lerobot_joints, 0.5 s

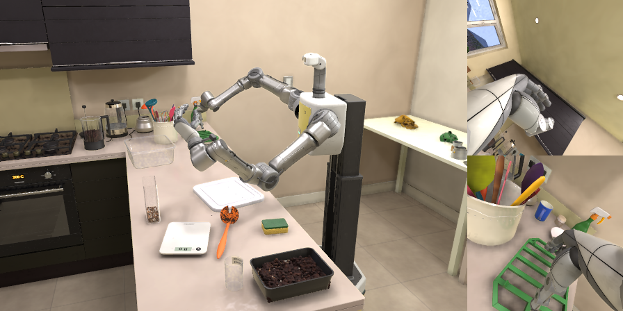R joints 94 82 -121 85 69 -53 103, 677 -664 104, 7 4 -100, 41 -91 -1, 104, tips 9 -10 133, 25 112 135, 6 113 135, -11 113 131. L joints 52 25 40 76 114 -74 31, 707 353 443, -24 -87 43, -88 0 -48, 24, tips 15 -30 134, 25 -70 135, 7 -70 135, -11 -71 131. Torso joints 738. Base. Camera 687 1880 791, -9 -94 -34, -99 11 -2
{"right_j1.pos": 93.6, "right_j2.pos": 82.4, "right_j3.pos": -120.8, "right_j4.pos": 85.3, "right_j5.pos": 68.6, "right_j6.pos": -52.6, "right_j7.pos": 102.8, "right_grip.pos": 100, "right_thumb_x.pos": 8.8, "right_thumb_y.pos": -9.9, "right_thumb_z.pos": 133.1, "right_index_x.pos": 24.8, "right_index_y.pos": 112.1, "right_index_z.pos": 134.7, "right_middle_x.pos": 6.5, "right_middle_y.pos": 112.6, "right_middle_z.pos": 135.1, "right_ring_x.pos": -11.4, "right_ring_y.pos": 113.1, "right_ring_z.pos": 131.3, "left_j1.pos": 51.6, "left_j2.pos": 24.9, "left_j3.pos": 40.1, "left_j4.pos": 75.8, "left_j5.pos": 113.5, "left_j6.pos": -73.9, "left_j7.pos": 31.0, "left_grip.pos": 23, "left_thumb_x.pos": 15.2, "left_thumb_y.pos": -30.1, "left_thumb_z.pos": 133.8, "left_index_x.pos": 25.1, "left_index_y.pos": -70.4, "left_index_z.pos": 135.1, "left_middle_x.pos": 6.5, "left_middle_y.pos": -70.2, "left_middle_z.pos": 135.3, "left_ring_x.pos": -11.2, "left_ring_y.pos": -71.0, "left_ring_z.pos": 131.0, "t1.pos": 738.0, "forward.pos": 0.0, "left.pos": 0.0, "turn_left.pos": 0.0}

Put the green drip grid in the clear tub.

{"right_j1.pos": 91.6, "right_j2.pos": 82.6, "right_j3.pos": -122.5, "right_j4.pos": 79.5, "right_j5.pos": 71.2, "right_j6.pos": -48.2, "right_j7.pos": 99.4, "right_grip.pos": 100, "right_thumb_x.pos": 8.9, "right_thumb_y.pos": -10.0, "right_thumb_z.pos": 133.1, "right_index_x.pos": 24.1, "right_index_y.pos": 112.1, "right_index_z.pos": 134.8, "right_middle_x.pos": 6.6, "right_middle_y.pos": 112.5, "right_middle_z.pos": 135.1, "right_ring_x.pos": -11.6, "right_ring_y.pos": 113.6, "right_ring_z.pos": 131.0, "left_j1.pos": 51.5, "left_j2.pos": 24.9, "left_j3.pos": 40.2, "left_j4.pos": 75.8, "left_j5.pos": 113.5, "left_j6.pos": -73.9, "left_j7.pos": 30.9, "left_grip.pos": 23, "left_thumb_x.pos": 15.1, "left_thumb_y.pos": -30.4, "left_thumb_z.pos": 133.7, "left_index_x.pos": 25.2, "left_index_y.pos": -71.1, "left_index_z.pos": 135.4, "left_middle_x.pos": 6.6, "left_middle_y.pos": -70.3, "left_middle_z.pos": 135.3, "left_ring_x.pos": -11.1, "left_ring_y.pos": -71.1, "left_ring_z.pos": 131.0, "t1.pos": 738.3, "forward.pos": 0.0, "left.pos": 0.1, "turn_left.pos": 0.0}
